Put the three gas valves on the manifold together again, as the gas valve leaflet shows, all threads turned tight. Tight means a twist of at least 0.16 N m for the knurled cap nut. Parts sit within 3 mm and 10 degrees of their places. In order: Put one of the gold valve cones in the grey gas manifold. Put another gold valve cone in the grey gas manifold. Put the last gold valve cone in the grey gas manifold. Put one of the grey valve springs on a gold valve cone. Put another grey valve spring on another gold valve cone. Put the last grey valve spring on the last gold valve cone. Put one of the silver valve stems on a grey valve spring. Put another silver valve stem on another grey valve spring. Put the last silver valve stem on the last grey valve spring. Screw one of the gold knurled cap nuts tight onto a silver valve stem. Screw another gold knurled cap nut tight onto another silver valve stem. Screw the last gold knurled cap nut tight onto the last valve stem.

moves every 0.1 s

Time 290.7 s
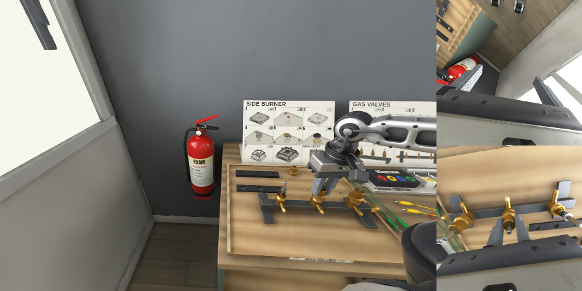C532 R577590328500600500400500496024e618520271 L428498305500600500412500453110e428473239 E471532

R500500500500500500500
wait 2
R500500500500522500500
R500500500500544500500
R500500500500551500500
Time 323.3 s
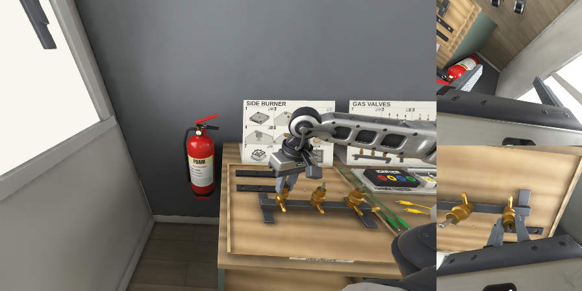C532 R549589330500600500403500475024e611532292 L428497305500600500412500453110e428473240 E471532

hold
hold
hold
R499501500500523500492
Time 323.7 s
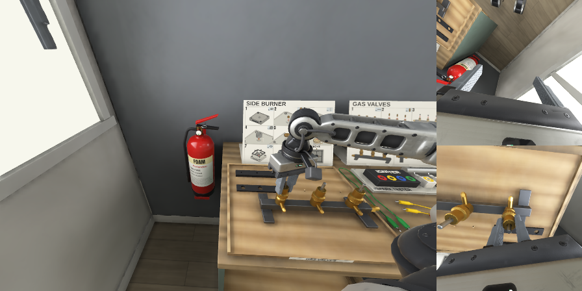C532 R549589330500600500402500480024e611532292 L428497305500600500412500453110e428473240 E471532

R499501500500546500500
R499501500500554500500
R499502500500555500500
R499502500500555500500
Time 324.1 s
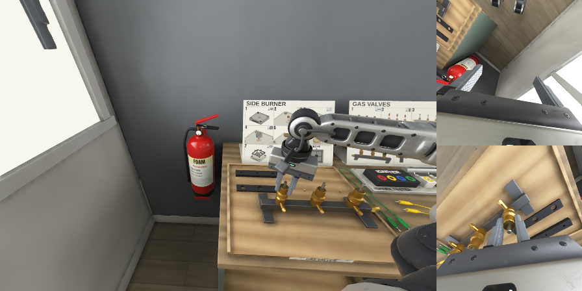C532 R549589330500600500418501557023e610532293 L428497305500600500412500453110e428473240 E471532

R500501500500555500500
R500502500500555500500
R499502500500556500500
R499501500500556500500
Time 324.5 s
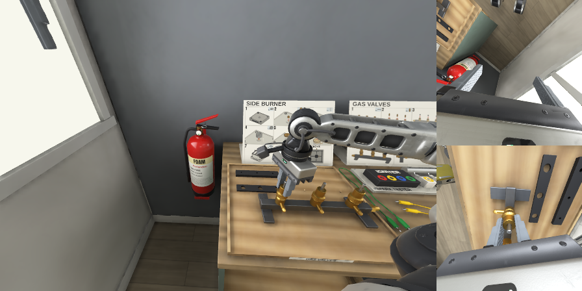C532 R549589330500600499487501599023e611532292 L428497305500600500412500453110e428473240 E471532

R499502500500555500500
R500502500500555500500
R500501500500555500500
R499501500500555500500
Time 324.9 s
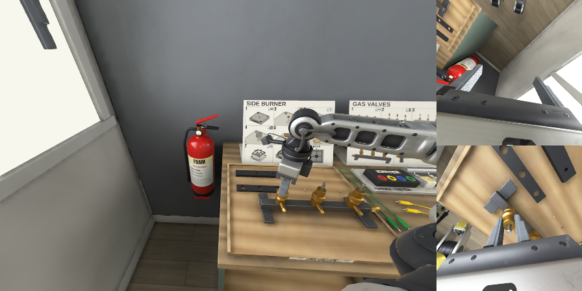C532 R549589330500600500564501577023e611532292 L428497305500600500412500453110e428473240 E471532

R499502500500555500500
R499502500500555500500
R499501500500555500500
R499502500500555500500
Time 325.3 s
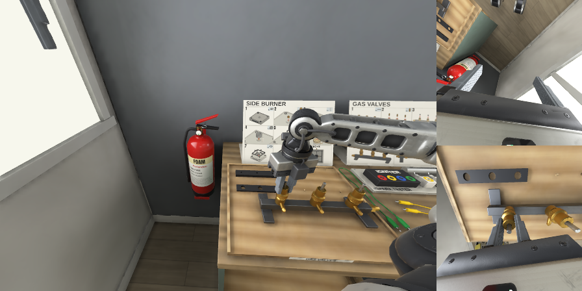C532 R549589330500600500600500504023e611532292 L428497305500600500412500453110e428473240 E471532

R499502500500555500500
R499502500500555500500
R499502500500555500500
R499502500500555500500
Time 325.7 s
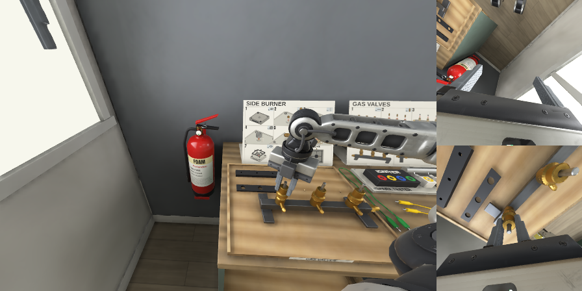C532 R549589330500600500571500429023e611532292 L428497305500600500412500453110e428473240 E471532

R499502500500555500500
R499502500500555500500
R499501500500553500500
R499501500500541500500
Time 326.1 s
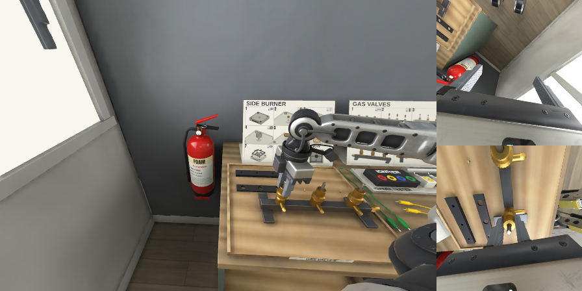C532 R549589330500600500507500400023e611532292 L428497305500600500412500453110e428473240 E471532

R499502500500526500511
R499502500500513500500
hold
hold
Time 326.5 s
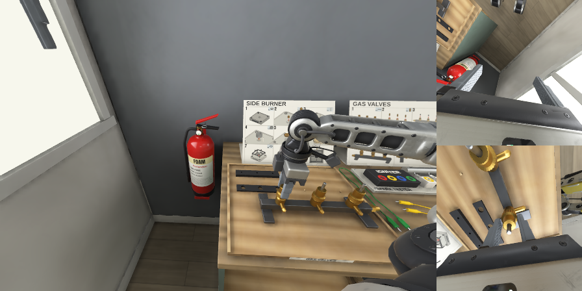C532 R549590330500600500482500402034e611532292 L428497305500600500412500453110e428473240 E471532

R500499499500496500500
R500499500500478500500
R500500500500458500500
R500500500500450500500
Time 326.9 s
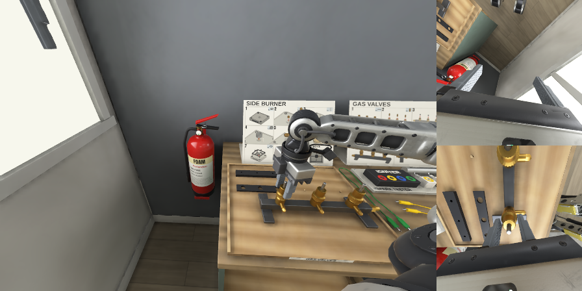C532 R549590330500600500525500403034e611532292 L428497305500600500412500453110e428473240 E471532

R500500500500448500500
R500500500500448500500
R500500500500448500500
R500500500500448500500
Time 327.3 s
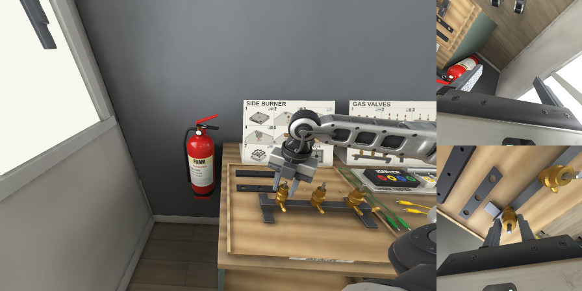C532 R549590329500600500587500450034e611532292 L428497305500600500412500453110e428473240 E471532

R500500500500448500500
R500500500500448500500
R500500500500448500500
R500500500500448500500
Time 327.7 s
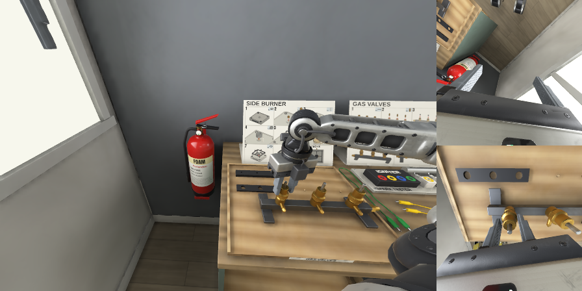C532 R549590330500600500596500527034e611532292 L428497305500600500412500453110e428473240 E471532

R500500500500448500500
R500500500500447500500
R500500500500447500500
R500500500500448500500
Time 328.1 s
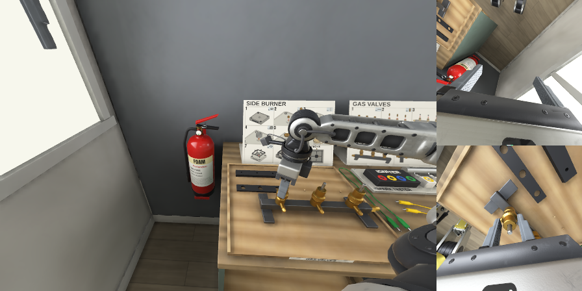C532 R549590329500600500548500588034e611532292 L428497305500600500412500453110e428473240 E471532

R500500500500448500500
R500500500500448500500
R500500500500448500500
R500500500500448500500
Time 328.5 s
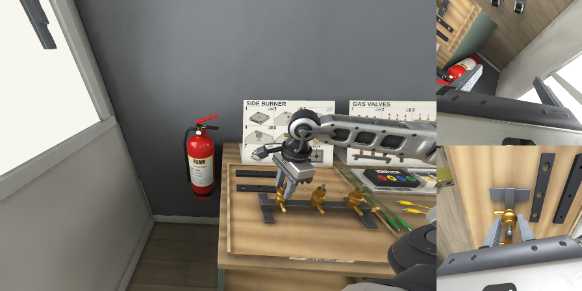C532 R549590329500600500471500596034e611532292 L428497305500600500412500453110e428473240 E471532

R500500500500448500500
R500500500500448500500
R500500500500448500500
R500500500500448500500
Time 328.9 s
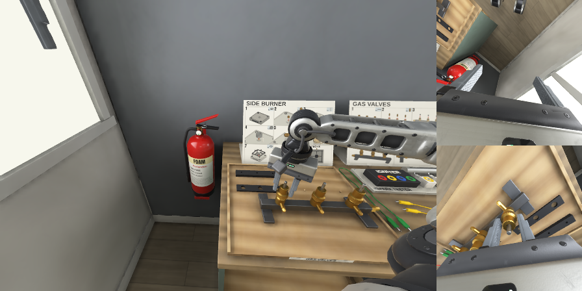C532 R549590330500600500411500546034e611531292 L428497305500600500412500453110e428473240 E471532

R500500500500448500500
R500500500500448500500
R500500500500450500500
R500500500500462500500
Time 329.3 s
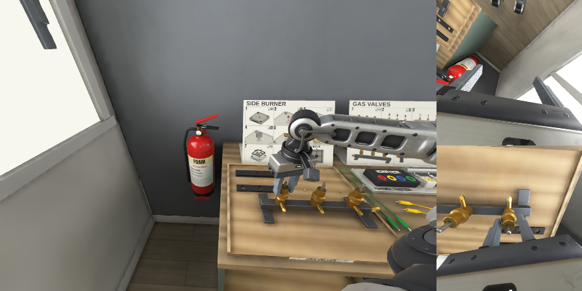C532 R549590329500600500404500473034e611531292 L428497305500600500412500453110e428473240 E471532

R500500500500475500500
R500500500500488500500
hold
hold
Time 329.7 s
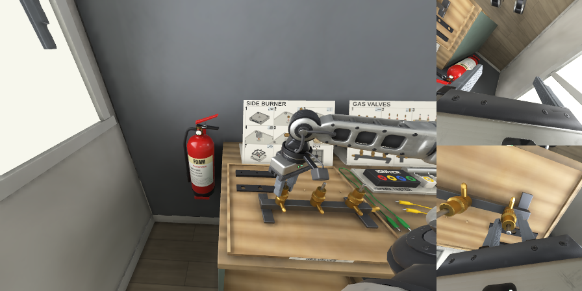C532 R549590329500600500409500458034e611531292 L428497305500600500412500453110e428473240 E471532

R500500500500500500481
hold
hold
R499500500500500500500
hold
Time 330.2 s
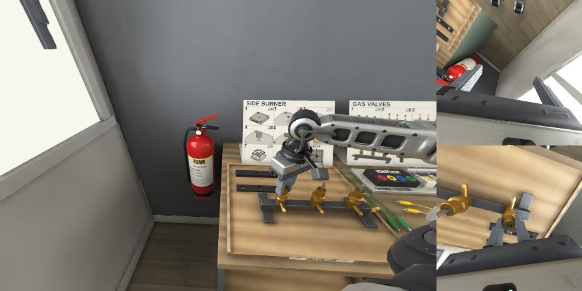C532 R549590330500600500409500458024e611531292 L428497305500600500412500453110e428473240 E471532

hold
R499500500500522500500
R499500500500544500500
R499500500500552500500
